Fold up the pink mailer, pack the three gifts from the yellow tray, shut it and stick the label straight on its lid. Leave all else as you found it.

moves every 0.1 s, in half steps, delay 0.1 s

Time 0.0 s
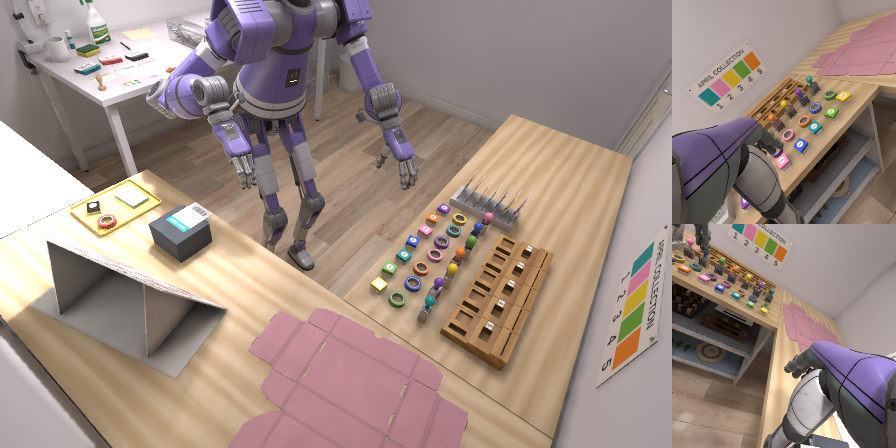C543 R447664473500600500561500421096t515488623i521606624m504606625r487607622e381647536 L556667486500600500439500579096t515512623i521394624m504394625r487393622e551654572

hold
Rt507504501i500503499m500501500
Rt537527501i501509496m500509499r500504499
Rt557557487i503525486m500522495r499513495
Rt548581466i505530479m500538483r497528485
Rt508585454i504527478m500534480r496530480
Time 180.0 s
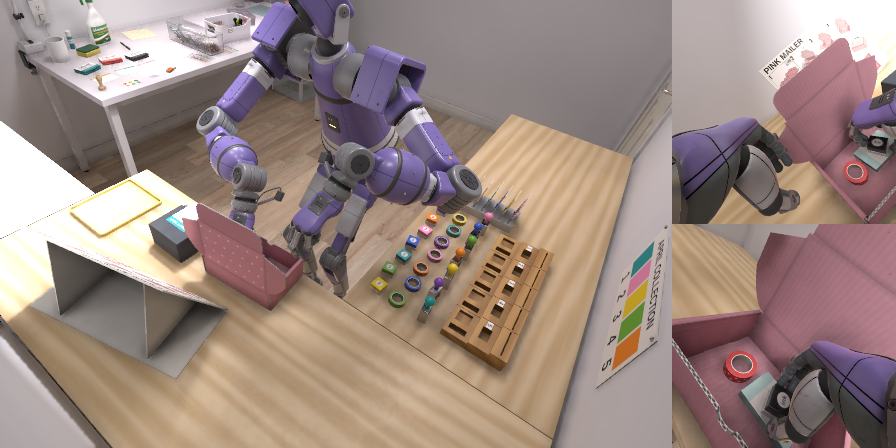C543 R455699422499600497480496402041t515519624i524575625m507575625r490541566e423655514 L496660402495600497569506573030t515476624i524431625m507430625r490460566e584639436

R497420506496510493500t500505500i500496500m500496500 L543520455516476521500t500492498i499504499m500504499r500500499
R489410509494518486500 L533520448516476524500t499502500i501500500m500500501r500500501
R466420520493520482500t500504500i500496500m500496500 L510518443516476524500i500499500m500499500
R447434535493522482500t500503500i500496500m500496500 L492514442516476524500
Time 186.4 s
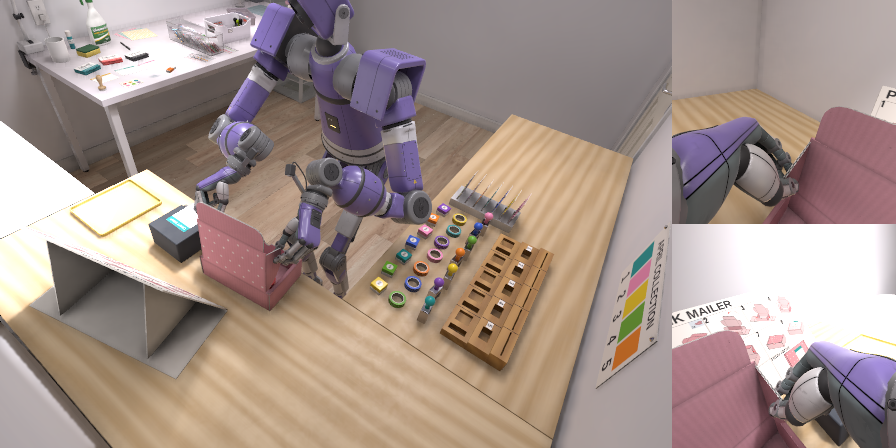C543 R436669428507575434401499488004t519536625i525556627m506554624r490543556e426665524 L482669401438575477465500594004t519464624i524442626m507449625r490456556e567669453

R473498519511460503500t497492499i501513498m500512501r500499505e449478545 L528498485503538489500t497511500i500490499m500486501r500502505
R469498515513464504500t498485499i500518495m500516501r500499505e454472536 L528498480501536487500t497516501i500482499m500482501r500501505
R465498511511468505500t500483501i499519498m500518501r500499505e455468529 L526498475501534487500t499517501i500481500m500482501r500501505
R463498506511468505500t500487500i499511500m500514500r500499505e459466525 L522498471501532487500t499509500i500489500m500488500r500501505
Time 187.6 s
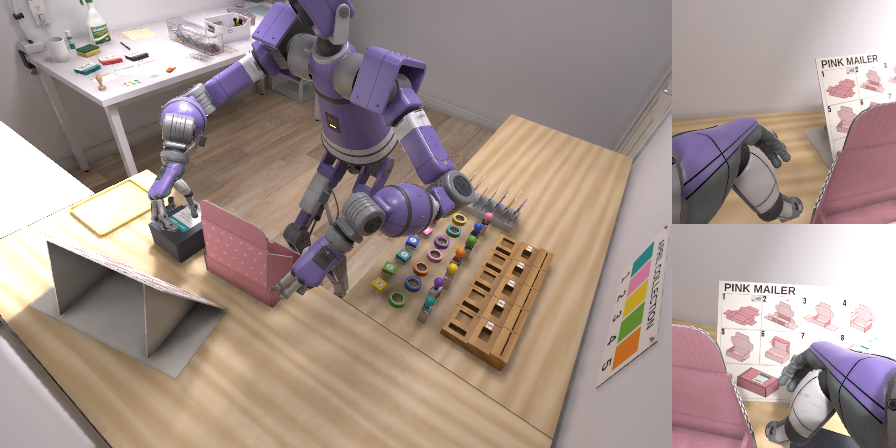C543 R419669424541587471443499418047t515516624i524578625m506578625r490540566e405646531 L486669383455586523546500589047t515484624i524422626m507422625r490460566e579644436

L501500501500500500500
hold
R503502500500498500500 L497500503500500500500
R518502498496492499500 L488502516499504504500
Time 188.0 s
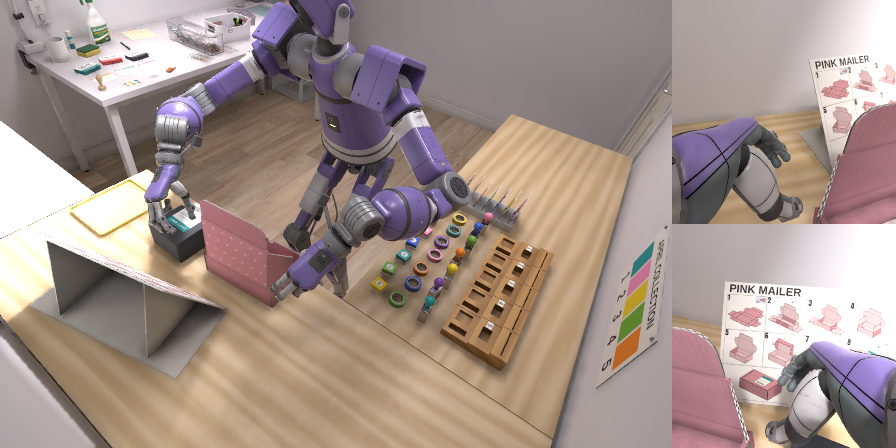C543 R419669424541587472444499417047t515516624i524578625m506578625r490540566e405646531 L486669383456586524547500588047t515484624i524422626m507422625r490460566e579644436

R532502498490488496500 L481504531499506510500
R533502504490490490500 L487502534503506514500
R526504508490496485500 L493502530507502515500
R527504507487498479500 L492504531513502521500
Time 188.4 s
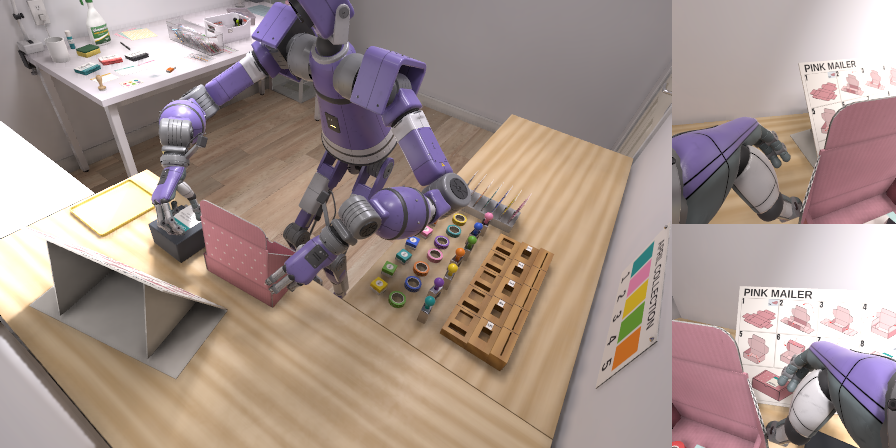C543 R424669424546584470449497414047t515516624i524578625m506578625r490540566e406648532 L483669389451584525550503586047t515484624i524422626m507422625r490460566e581646438

R534504502485500475500 L485504533516502527500
R535504495484500473500 L478504529516500527500
R537504488484498473500t502502500i500497500m500497500 L472504523515500525500t502497500i500504499m500503500
R532504484491500483500t502508500i500492500m500492500 L471502519509500517500t502492500i500509499m500508500
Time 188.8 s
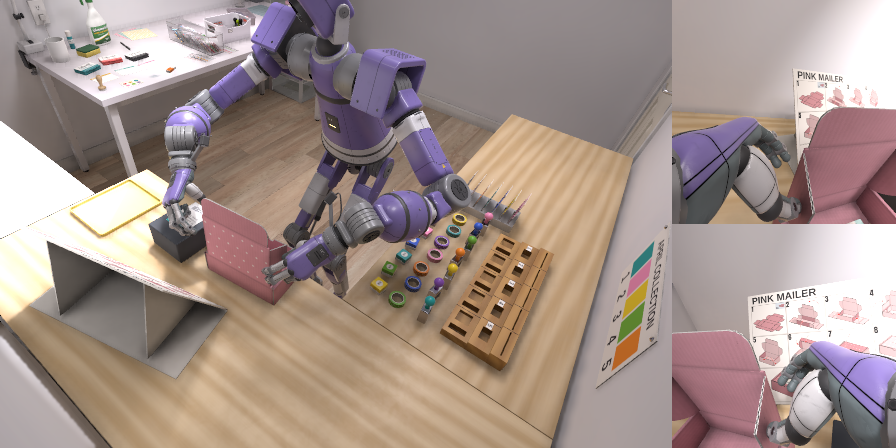C543 R432669424560571462449496414047t513516624i524578625m506578625r490540566e409654537 L480669396438570534550503586047t513484624i524422626m507422625r490460566e583651443

R528502482t502511500i500488500m500488500 L471502516504500507500t502488500i500512500m500512500
R524500484t502507500i500496500m500493500 L473500513t502497500i500501500m500501500
R519500483500500500500t502505499i499498499m500499499r500500499 L476500510t502483496i499507498m499507497r500500498
R515502484r500500498e504498484 L480500506i499506498r500500497
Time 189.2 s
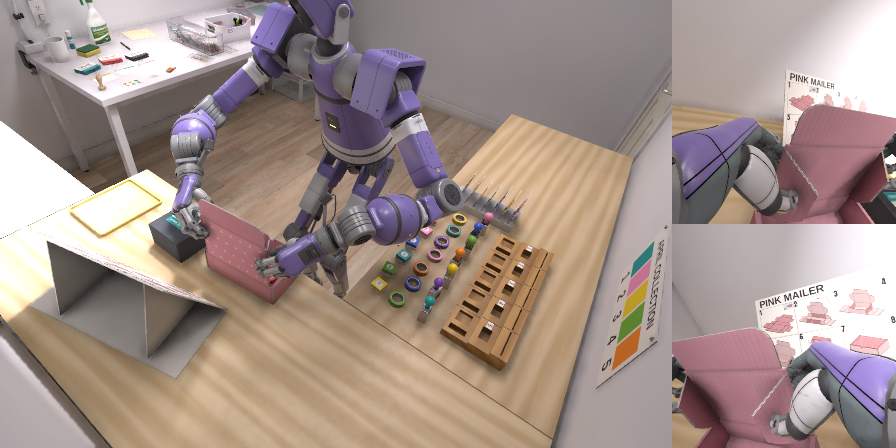C543 R438669420565565459449497414028t514525624i524568625m506567625r490540566e412657534 L474669399433564537550503586029t514475624i524432625m507431625r490460566e579655444

R512502487t502505499i500496499m500498499 L483500503t502491498i499506499m500505499
R510500490i500497500r500500498 L485500505i500505500m500504500r500499498
R507498493i500497500m500497500 L489500503t501495499i500506499m500505499
R506498494t501504500m500498500 L494500503t501493499i500506499m500505499r500499498
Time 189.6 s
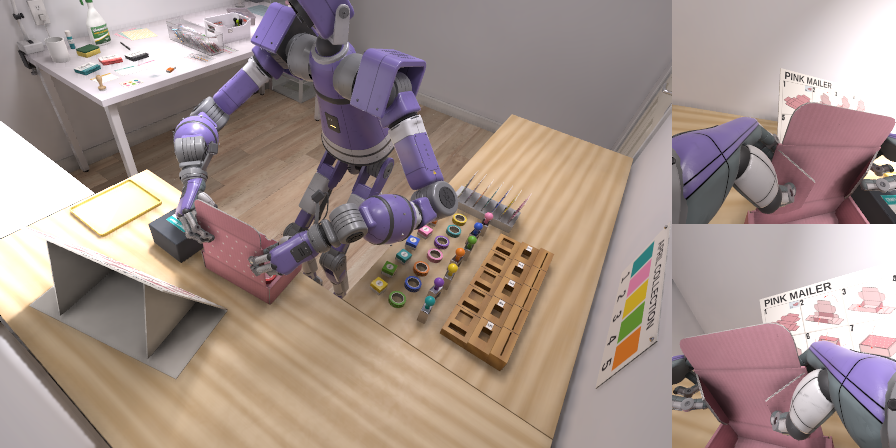C543 R441669417565564460449497414023t514528623i523566625m506566624r490540563e413657531 L470669400433564537550503586016t514467622i523436624m506436624r490459562e576656443

R506500497t501506500i500497500m500498500r500500499 L496500504t501492498i499506498m500504499
R504500499t501507499i500496500m500497500 L497500503t501492498i499506499m500504499
Rt501505499 Lt501494498i500504499
R500500503t500500499i500500499m500500499 L501500501t501500500i501500500m500499500
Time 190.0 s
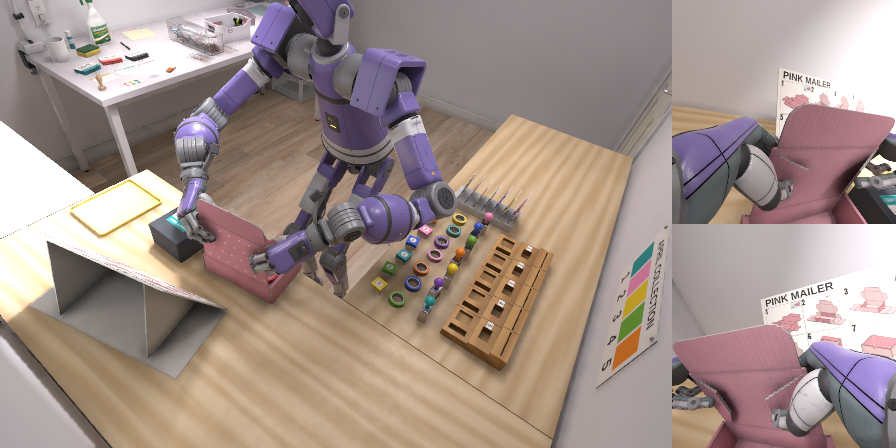C543 R441669417565564459449497414018t515531623i523564625m506564624r490541562e414657531 L469669401433564537550503586006t514462621i523441623m506440623r490459561e576656443

R497500506t500497500i500502500m500502500r500500501 L506500500t500503501i500497501m500497501
R495500509t500496500i500503500m500503500 L511500500t500504501i500496501m500496501
R490500513t500497500i500503500m500503500 L518500498t500503500i500497500m500497500
R485500519501500504500t500498500i500503500m500503500 L524500495499500496500t500503500i500498500m500498500
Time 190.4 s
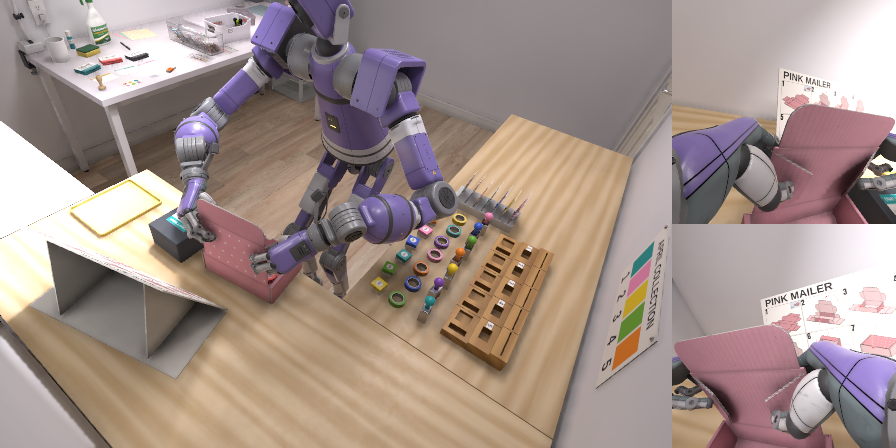C543 R441669418565564459449497414025t514527623i524567625m506567624r490541563e413657532 L471669401433564537550503586014t514466622i523436625m506437624r490459561e578656444

R481500523504500507500t500495500i500506500m500506500 L527500492494500492500t500506500i500495500m500494500r500500501
R472498520509500514500t501490501i500510500m500510500r500500502 L531498485491500486500t501515501i500487500m500487501r500501503
R464496515513500521500t501489501i500510500m500510500 L532496475487498479500t502518501i500487500m500487501r500501504
R455496509515502525500t501491500i500505500m500505500r500500502 L532496464485498475500t501511501i500493500m500493501
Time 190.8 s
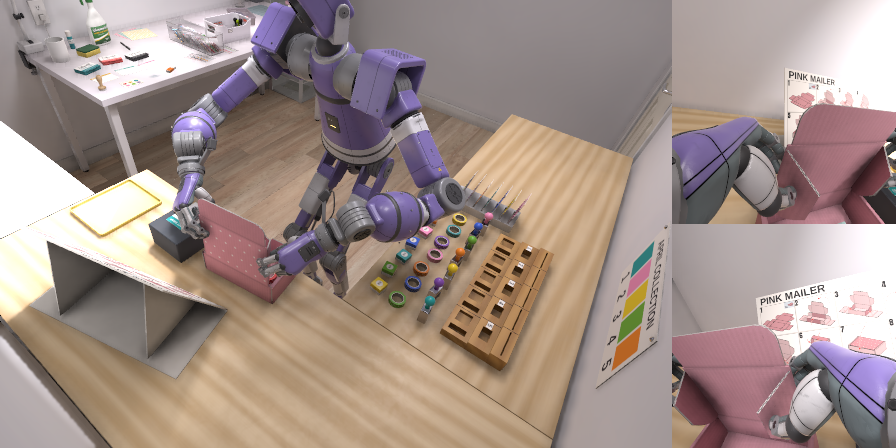C543 R436669422561569462449497414038t514521624i524574625m506574625r490540564e410655535 L476669399437569535550503586029t514474623i524430625m506429624r490459562e581653443

R449494507515502525500t501496500i500500501m500500501 L530494460487500473500t500504501i500498501r500500502
R456476511510500515500t500501500i500498500 L529476467491500483500
R469456515504500507500t500505500i500498500 L529468478496502496500t500499501r500500501
R483430517502500510500t500510500i500493500m500493500 L532500473496516501500
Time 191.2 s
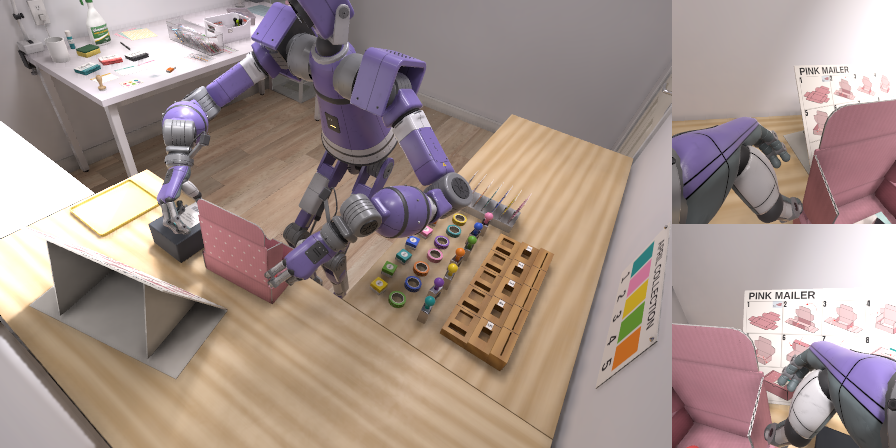C543 R426667425549582468449497414050t515513624i524578626m506578625r490540566e406649534 L483667391449582527550503586048t515485624i524422625m506422625r490460565e582646439

R497410514500500517500i500493500m500492500e476454493 L528546466493530504500
R509402508500502520500t501510498i500494499m500494498r500500499e480446481 L505568477492534506500
R518404501500502520500t500499500i500498500m500498500r500500501e488446466 L482574496490536504500
R538420487502500518500t500501500i500497500m500497500r500500501 L469570512490536504500
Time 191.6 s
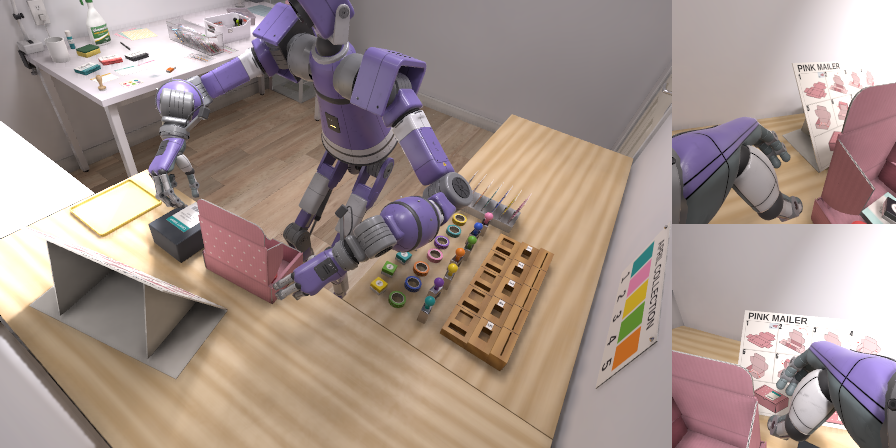C543 R424649428539587468449491414032t515524624i524571625m506571625r490540565e401639532 L488674386452582533565508576047t515484625i524422626m506422625r490460566e580647439

R559432471503502520500t499500501 L465568519490536504500
R576448456502502521500t500503501m500497500 L465566522490536504500
R580466452500500520500t500508499i500496499m500496499r500500499 L469560523490532504500
R582478449500500520500t502524493i499487497m500488496r500500497 L479536516494520503500
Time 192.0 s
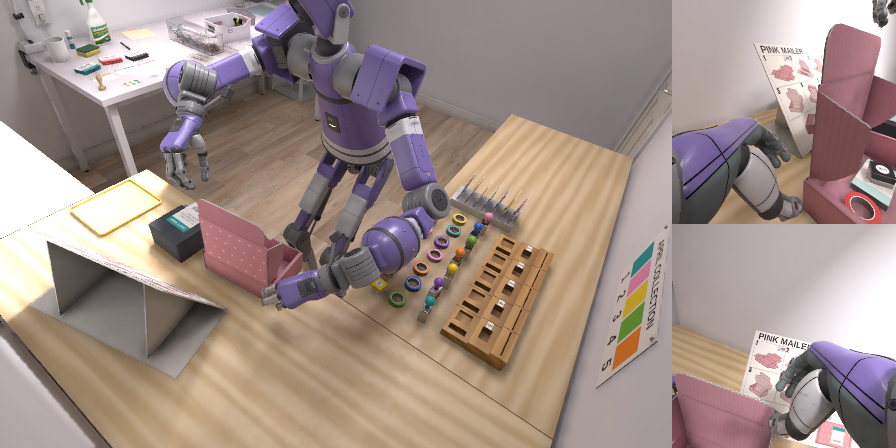C543 R435634422525592469450485415028t515525624i524568625m506568625r490540566e404630518 L481689389459582539582515555047t515484625i524422626m506422625r490460566e569655439

R584488447500502520500t500499500i500500501m500501500r501500500e554466421 L493510504
R588500446500502520500r500500501e561470425
R585512446500502520500t499488503e567478431
R581520448500502520500m500502501e570480439 L500500500
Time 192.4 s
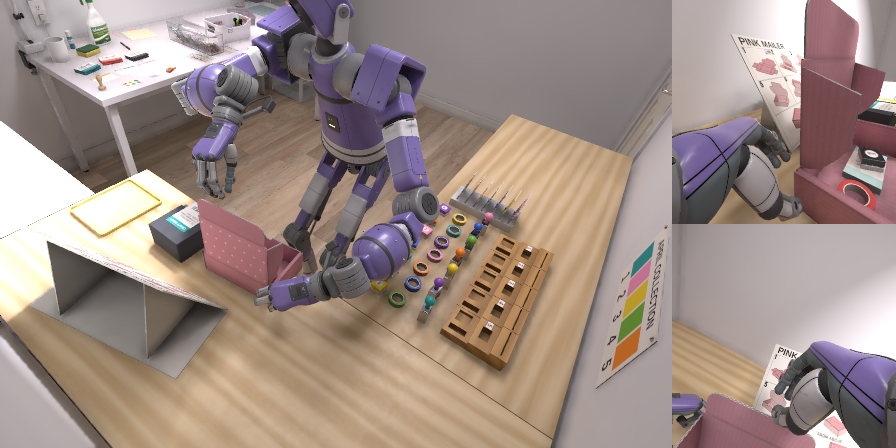C543 R454632411510595470452478415019t516531623i524565625m506565624r490540566e416623500 L478693392461583541587517547047t515484625i524422626m506422625r490460566e564657439

R577522452500500520500e565466446
R548514471500500511500e538470470
R514506491
hold
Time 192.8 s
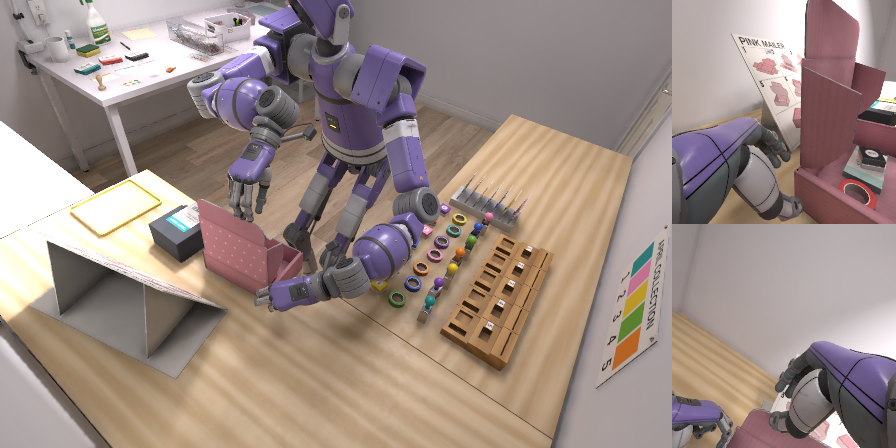C543 R468636401498596471454473415026t515527624i524567626m506568625r490541566e429617489 L479694391461583541587517547047t515484625i524422626m506422625r490460566e565658439

hold
hold
hold
L501502499
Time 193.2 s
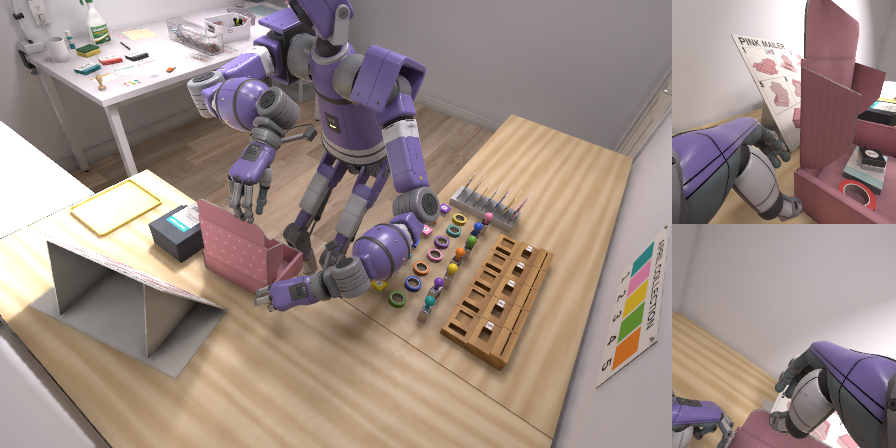C543 R468636401498595470454473415026t515527624i524567626m506568625r490541566e429617489 L478693391461583541587517547047t515484625i524422626m506422625r490460566e565658439

hold
hold
hold
R462490525501500493500t500495500i500506499m500505500 L517484488500488497500
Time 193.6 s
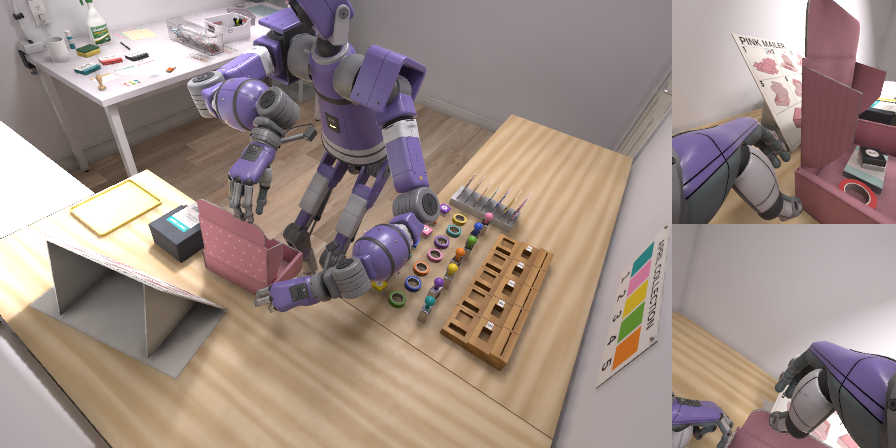C543 R468636401498595470454473415026t515527624i524567626m506568625r490541566e429617489 L479694391461583541587517547047t515484625i524422626m506422625r490460566e565658439

R425480552500498486500t500489500i500511499m500510500 L531466477503474494500
R408478564501498482500e415510571 L532456478504470493500
R406482563501498482500i500505500e422508575 L529456484505470491500
R406490560503498483500e428514581 L521452493505470491500
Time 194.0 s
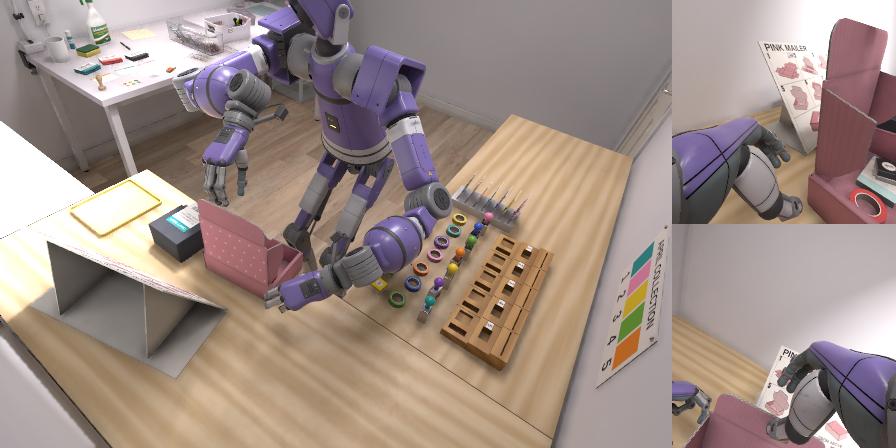C543 R453632412508595470453478415045t515517624i524577625m506577625r490541566e417619499 L484686387458584535578513562047t515484625i524422626m506422625r490460566e572654439

R406504560503498483500e438522585 L509452505504470493500
R406518557501498482500e448528589 L499450516504468493500
R409536551501498482500e456534589 L493452521504468493500
R420558540503498483500e470538580 L491456521504470493500
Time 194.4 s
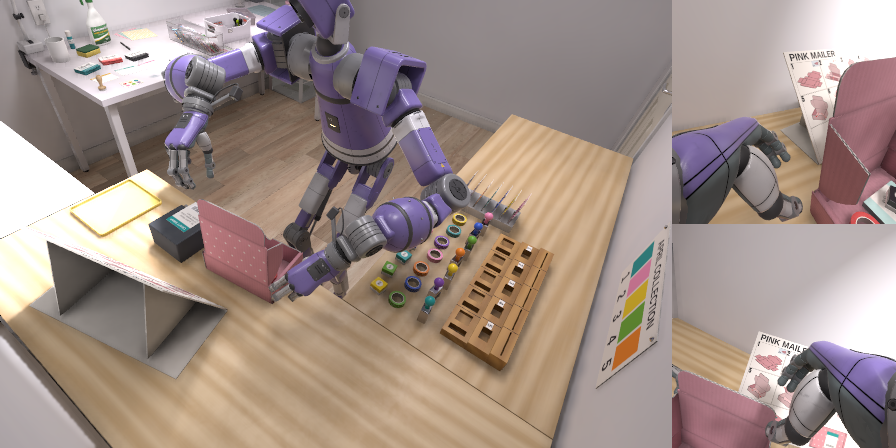C543 R433634424521593471451485414047t515516624i524577625m506577625r490541566e403624518 L486676388456585528562506579047t515484625i524422626m506422625r490460566e580647439

R431576528503498483500 L492458520504472493500
R456592511501498482500 L495474511503482497500
R480606495501498482500 L499494504
R498610482503498483500 L500500500
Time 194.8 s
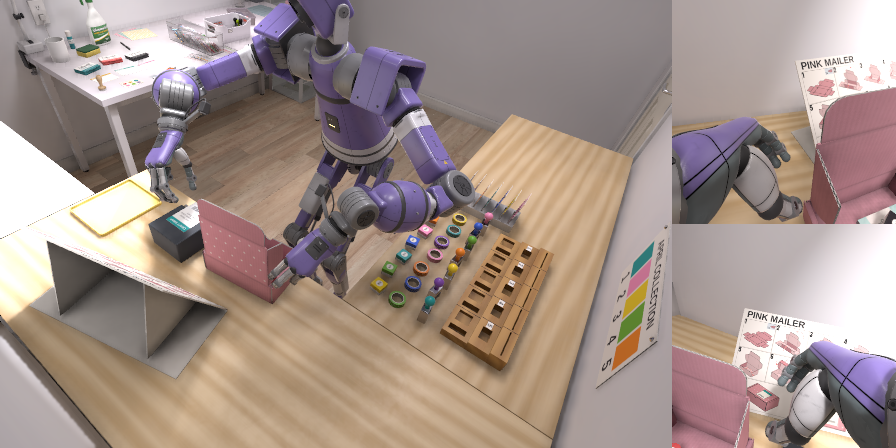C543 R421652429535590473452493413047t515516624i524577625m506577625r490541566e399633533 L484669392455587522548503588047t515484625i524422626m506422625r490460566e582644438

R505602477501500484500
R504562487500500492500
hold
hold
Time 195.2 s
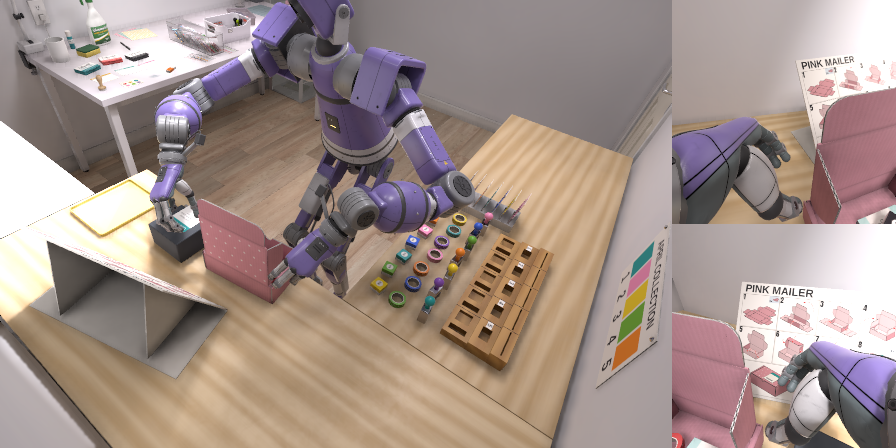C543 R422669426543587474452498412047t515516624i524577625m506577625r490541566e403643533 L484669392455586522548503588047t515484625i524422626m506422625r490460566e582645438

hold
R518502498496500487500e502506507 L489504514509500511500
R535502498488500475500e506518514 L479504530516502521500
R538504498485500469500 L478504532517502525500
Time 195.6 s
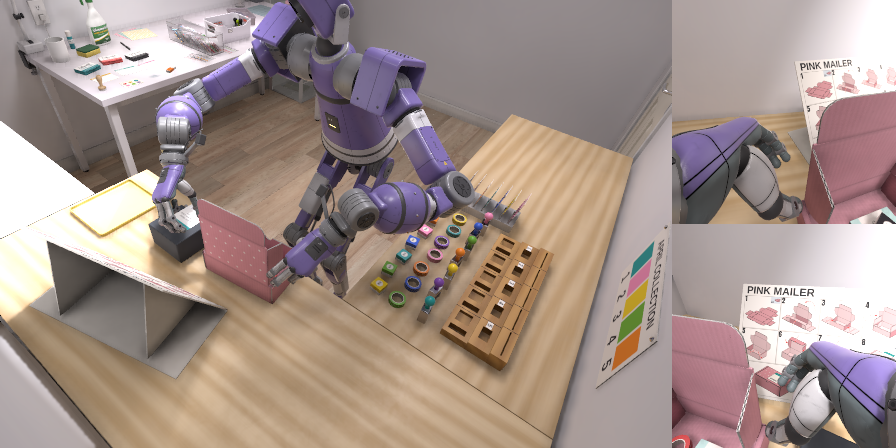C543 R425669426548583472452499412047t515516624i524577625m506577625r490541566e403644534 L482669394450583526548501588047t515484625i524422626m506422625r490460566e583645439

R531504497485500472500 L481504523516500527500
R525504491485500475500 L478504517515500528500
R524502487487500476500t500503500i500498500m500497500 L476504513513500524500t500497500i500503500m500502501
R525502485493500485500t500509500i500492500m500492500 L476502513509500514500t500492500i500509500m500508501
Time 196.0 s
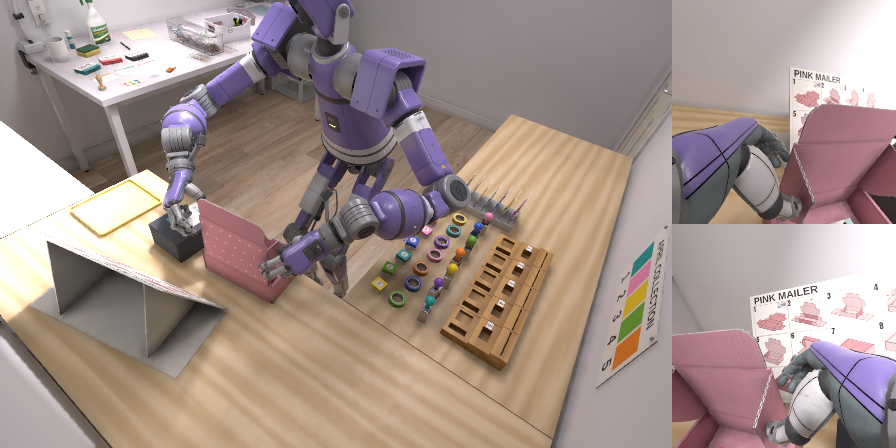C543 R432669424564568464452499413047t514516624i524577625m506577625r490541566e406650537 L477669399435568535549501587047t514484625i524422626m506422625r490460566e583651443

R524502484t501512500i500489500m500488500 L475502512t501488500i500513500m500512500
R521500484t501505500i500495500m500496500 L476500510t501496499i500503499m500502499
R518500484t502510498i499497499m500496498r500500499 L476500508t502484496i499507498m500506497r500500498
R515500487t502521494i499493498m500492496r500500497 L480500506t503473491i498511496m500511495r500500497
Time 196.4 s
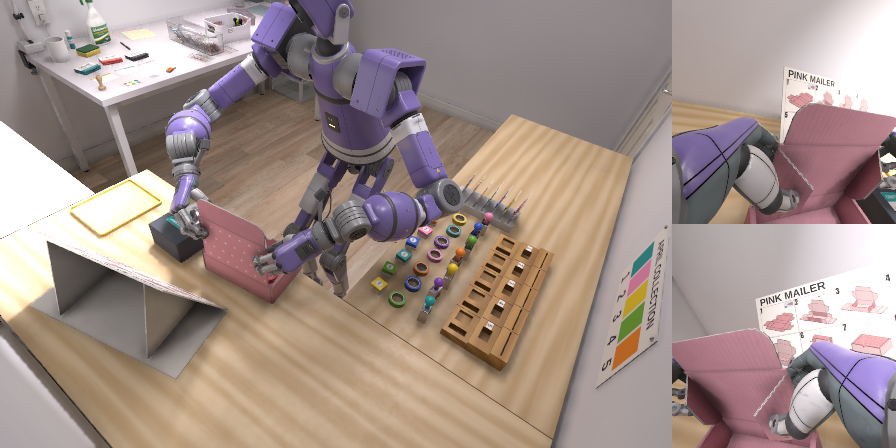C543 R437669421567564463452499413029t514524624i524569625m506569625r490541566e408652534 L472669402433564537549501587030t514475624i524431625m506430625r490460566e580654444

R514500488t502518495 L484500502t503478493i499511497m500510497r500500497
R507500487t502516495i499490498m500490497r500500497 L487500499t502483494i499513497m500511497r500500497
R504500484i499490498m499490498r500500497 L489500495t501490497i499511497m500509498r500500497
R504500484t501509497i499491498m499491498 L490500493t501488496i499512497m499510498r500500497
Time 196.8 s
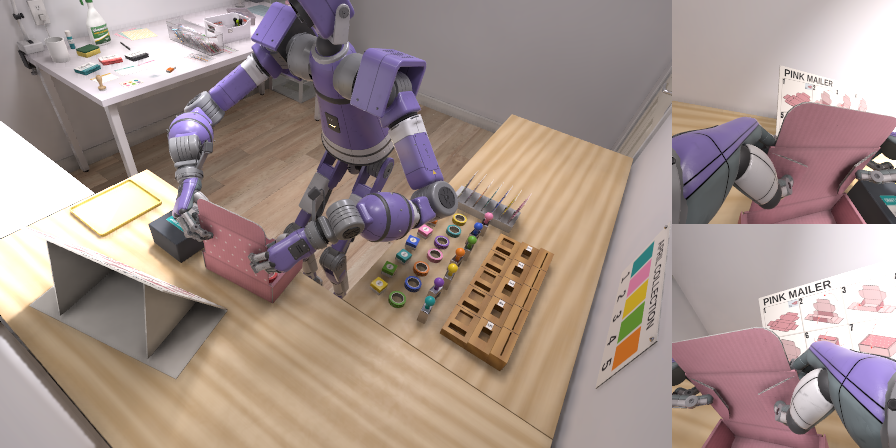C543 R439669418567564462451499413004t515541620i522560623m506560622r490541562e410653531 L469669402433564537548501587003t516458620i523441623m506440622r490459562e576656443

R504498487t502510497i500493498m500492498r500501497 L491500495t501486495r500500497
R505500489t503513496i500492498m500492498 L493500496t501488496i500507498m500506498r500499497
R505500489t502511497i500494499m500494499r500501497 L493500496t501493498i500504499m500503499
R505500489t502506499i500497500m500497500 L491500495t500498500i500501500m500501500r500499498
